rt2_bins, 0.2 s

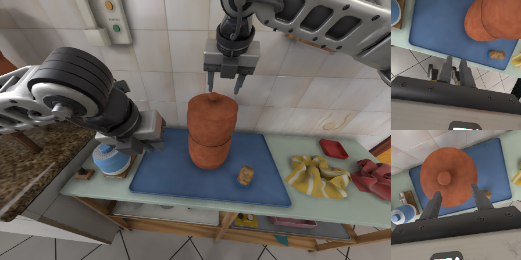R 478 -96 1184, 39 -7 -92, -21 -98 -2, 62. L 343 92 1088, 32 -18 -93, -5 -98 18, 17. Base. Camera 123 -2 1346, 74 -3 -67, -4 -100 0

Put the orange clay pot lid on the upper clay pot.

0 104 105 128 135 130 128 111 128 128 128 128 128 128 216 128 128 128
